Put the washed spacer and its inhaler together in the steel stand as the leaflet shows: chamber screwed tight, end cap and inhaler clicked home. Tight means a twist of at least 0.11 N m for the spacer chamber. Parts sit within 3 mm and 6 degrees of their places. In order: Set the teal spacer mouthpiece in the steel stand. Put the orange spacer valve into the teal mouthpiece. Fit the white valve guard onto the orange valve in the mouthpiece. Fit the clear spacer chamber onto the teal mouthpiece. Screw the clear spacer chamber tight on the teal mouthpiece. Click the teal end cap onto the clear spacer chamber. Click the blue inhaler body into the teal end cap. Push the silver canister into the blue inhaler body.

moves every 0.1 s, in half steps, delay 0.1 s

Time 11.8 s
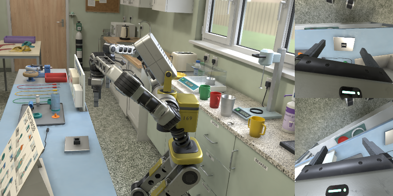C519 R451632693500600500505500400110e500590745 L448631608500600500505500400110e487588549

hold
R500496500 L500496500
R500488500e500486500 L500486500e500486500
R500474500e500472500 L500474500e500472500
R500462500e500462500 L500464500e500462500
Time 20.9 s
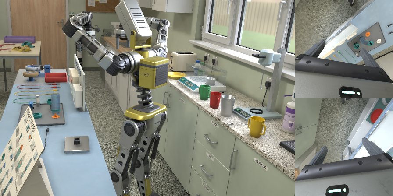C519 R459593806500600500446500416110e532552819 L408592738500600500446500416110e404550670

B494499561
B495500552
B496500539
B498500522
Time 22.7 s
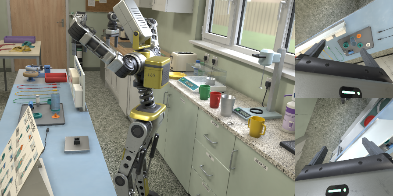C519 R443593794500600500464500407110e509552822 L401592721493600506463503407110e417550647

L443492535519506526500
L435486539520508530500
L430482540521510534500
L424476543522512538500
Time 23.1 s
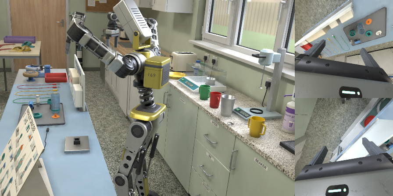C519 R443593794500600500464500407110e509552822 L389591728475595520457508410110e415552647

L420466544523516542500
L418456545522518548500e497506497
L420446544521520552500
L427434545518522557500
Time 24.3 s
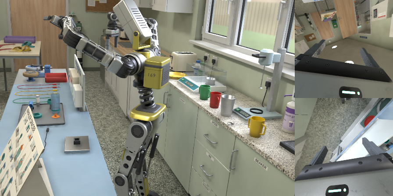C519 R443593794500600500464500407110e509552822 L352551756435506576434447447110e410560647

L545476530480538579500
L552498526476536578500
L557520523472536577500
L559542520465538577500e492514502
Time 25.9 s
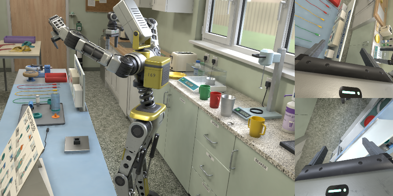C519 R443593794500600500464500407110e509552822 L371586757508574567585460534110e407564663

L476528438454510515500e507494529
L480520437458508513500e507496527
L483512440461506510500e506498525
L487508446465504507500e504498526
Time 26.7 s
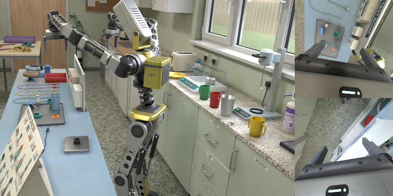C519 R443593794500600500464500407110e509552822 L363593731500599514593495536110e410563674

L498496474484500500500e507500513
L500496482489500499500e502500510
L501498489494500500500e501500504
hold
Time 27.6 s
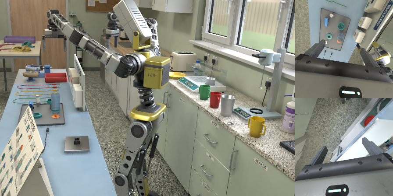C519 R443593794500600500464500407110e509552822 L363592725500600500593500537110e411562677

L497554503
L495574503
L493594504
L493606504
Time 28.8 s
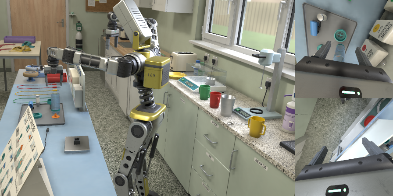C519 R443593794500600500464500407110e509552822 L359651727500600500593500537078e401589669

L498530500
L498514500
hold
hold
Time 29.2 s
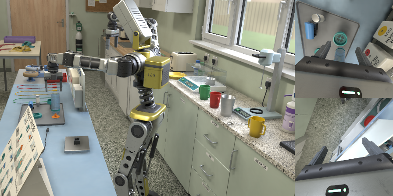C519 R443593794500600500464500407110e509552822 L359658727500600500593500537078e401593670

hold
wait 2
L498508499
L495516495
L490528492
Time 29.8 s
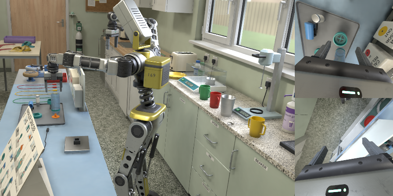C519 R443593794500600500464500407110e509552822 L358659727500600500593500537078e401593670

L485536491498500500500
L488542493
L493544496
L498544499
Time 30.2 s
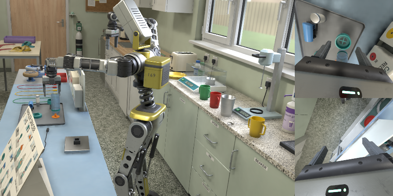C519 R443593794500600500464500407110e509552822 L356667725500600499593500537078e401598671

L500538500
L500528500
L500518500
L500510500
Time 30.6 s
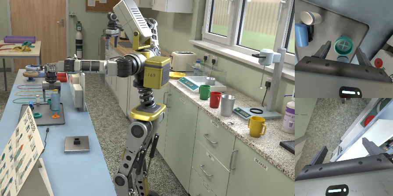C519 R443593794500600500464500407110e509552822 L356675725500600499593500537078e402602673

hold
hold
L500498500500500500475
hold
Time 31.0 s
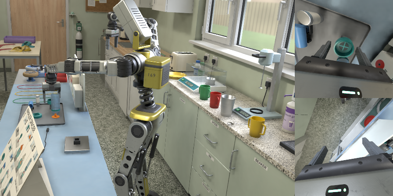C519 R443593794500600500464500407110e509552822 L356676725500600499593500537078e402603673

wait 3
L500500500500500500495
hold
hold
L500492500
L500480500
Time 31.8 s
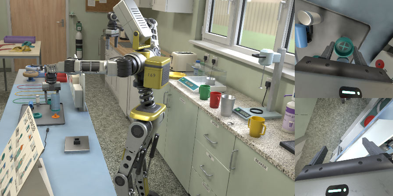C519 R443593794500600500464500407110e509552822 L356676725500600499593500537057e402603673

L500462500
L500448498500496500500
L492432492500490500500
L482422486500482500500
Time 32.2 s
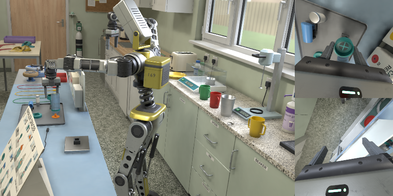C519 R443593794500600500464500407110e509552822 L355666725500600499592501539058e401599671

L473418476500466500500
L470420462500452498500e502456485
L478426444501442498500e499454463
L491434430500436500500
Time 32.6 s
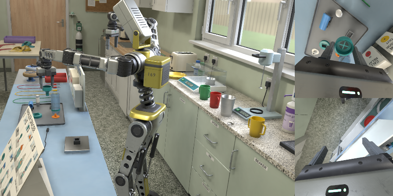C519 R443593794500600500464500407110e509551822 L350648718500600500577500564057e401590669

L507446420500434500500
L522454412500434500500
L537468406500434498500
L546478404500436498500
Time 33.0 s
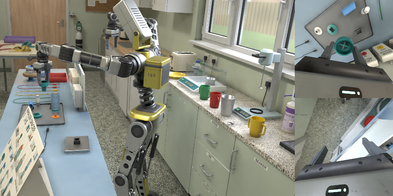C519 R443593794500600500464500407110e509552822 L352637700500600500536500593057e402581650

L554488402500438498500
L560496401500438498500
L564504402500438498500
L567510403500440498500
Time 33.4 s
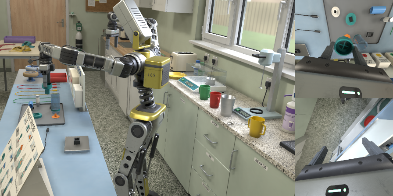C519 R443593794500600500464500407110e509552822 L365635678500600501489499599057e410579625

L569516405498442499500
L572520406498442499500
L572524406500442498500
L572526408500442500500
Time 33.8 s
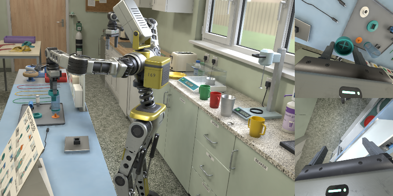C519 R443593794500600500464500407110e509552822 L381638657500600501446500584057e425585604

L572532408498440499500
L570536408498440499500
L571540410500438498500e609570459
L571542412500436498500
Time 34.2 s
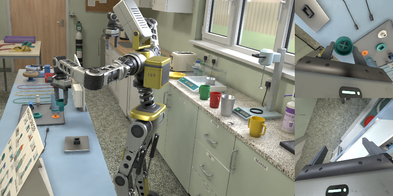C519 R443593794500600500464500407110e509552822 L397645637500600501414500551057e446597589

L570546415500434498500
L566550418498434499500e614540492
L560548427498436500500e605522501
L550544436498440500500e590518506
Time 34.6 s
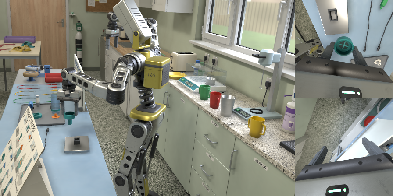C519 R443593794500600500464500407110e509552822 L412656619500600501400500503057e472611585

L537536450500454500500e564516511
L528528464500470498500e544514510
L518516479500484498500e526508506
L508508490e513498501
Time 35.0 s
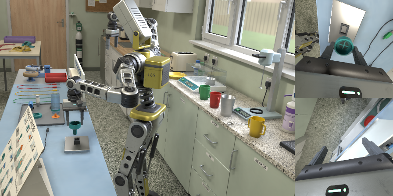C519 R443593794500600500464500407110e509552822 L420663609500600501404500472057e488614587

Le504496499
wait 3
L500500500
hold
hold
L503498495
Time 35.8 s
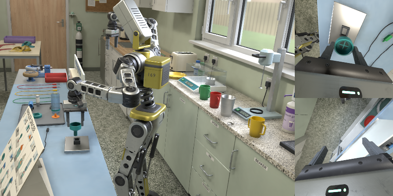C519 R443593794500600500464500407110e509552822 L421664608500600501404501471057e490614587

L505498488
L511498479498498500500
L514498472499496502500
L512504474e523486502
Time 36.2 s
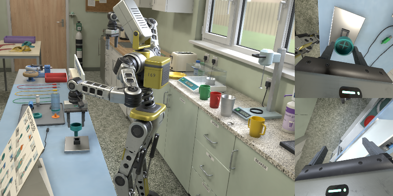C519 R443593794500600500464500407110e509552822 L422663605500600500404500471057e492614588

L508510482500498500500e514480499
L504518491
L501524498
L501526498
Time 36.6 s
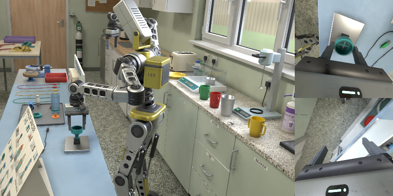C519 R443593794500600500464500407110e509552822 L424666601500600500405500469057e495612588

L500524498
L500516500
L500510500
hold
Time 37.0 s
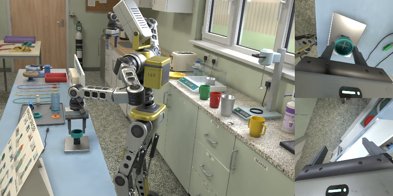C519 R443593794500600500464500407110e509552822 L424671601500600500405500469057e495612588

hold
hold
L500500500500500500517
hold
hold
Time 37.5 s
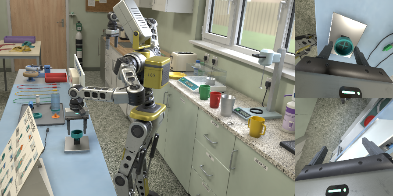C519 R443593794500600500464500407110e509552822 L424671601500600500405500469074e495612588

hold
L500496500
L500486502
L499472502
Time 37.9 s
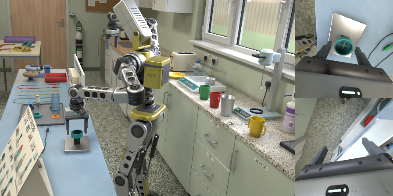C519 R443593794500600500464500407110e509552822 L424670601500600500405500469074e495612588

L497458505498504500500e496500499
L491456513498514500460
L482462527498526499500
L470474545498540499500
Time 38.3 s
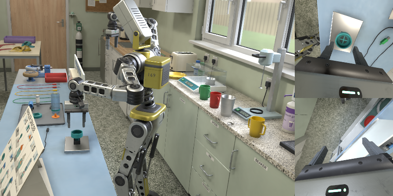C519 R443593794500600500464500407110e509552822 L423662603499600499403499476044e494611588

L460492562496554499500e431486486
L454502571496564499500e417482488
L451508576496568501500e410480494
L452510580494568501500e405476499
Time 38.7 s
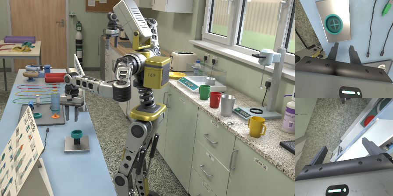C519 R443593794500600500464500407110e509552822 L413660617499600496402500520034e479607585

L450510582495568503500e399476509
L450512582497568503500
L450512582497568505500
L453514584497568505500
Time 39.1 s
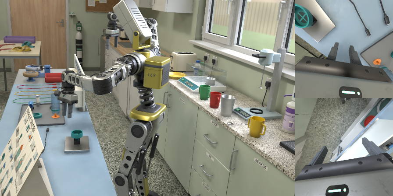C519 R443593794500600500464500407110e509552822 L402663635495600493425500567034e457601586

L453514586497568505500
L453514586499568504500
L453514584499568504500
L453514584500568506500
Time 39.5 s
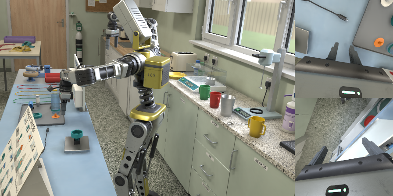C519 R443593794500600500464500407110e509552822 L391666654489599496470501595034e436595595

L453514584501568506500e434484558
L452514582501568506500e442486556
L454512579502568508500e450492556
L459512574503566505500e458496554
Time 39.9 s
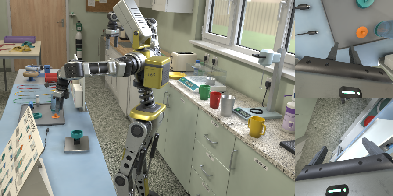C519 R443593794500600500464500407110e509552822 L381669673484599503522501598034e420592608

L463510565503564503500
L468508553503554503500
L475506541503538503500
L482504527503522503500
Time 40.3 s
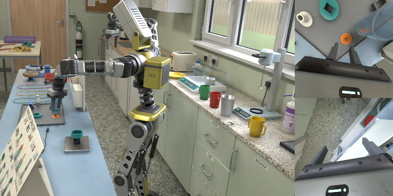C519 R443593794500600500464500407110e509552821 L373672686485598512561500579034e412592618

L489502515500510502500
L496502507
hold
hold
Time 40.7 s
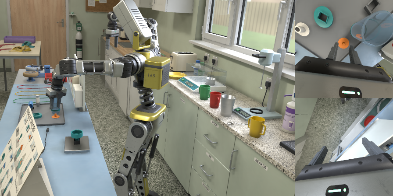C519 R443593794500600500464500407110e509552821 L371672690485598513567501574034e410593622

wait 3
L500506500
L502514500
L502526500502500500500
L502534500
